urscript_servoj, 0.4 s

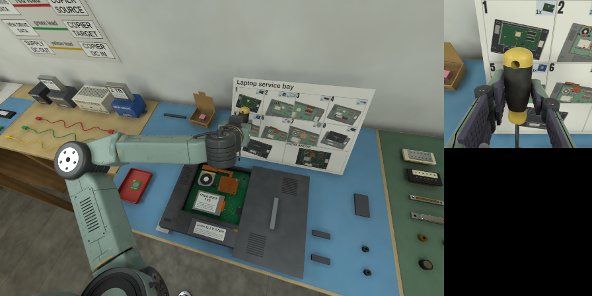R joints -50 108 73 127 120 84 98, 763 -111 1046, 82 0 -57, 0 -100 0, 32. Torso joints 617. Base. Camera 342 -226 1562, 50 25 -83, 28 -95 -12
servoj([-0.8663, 1.8855, 1.2680, 2.2124, 2.0876, 1.4615, 1.7024])
rq_move(187)
set_torso([0.617])
set_base([0.000, 0.000, 0.0000])

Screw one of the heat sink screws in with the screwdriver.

servoj([-0.8724, 1.8707, 1.2994, 2.2540, 2.1051, 1.4642, 1.6676])
rq_move(254)
set_base([0.000, 0.000, 0.0001])
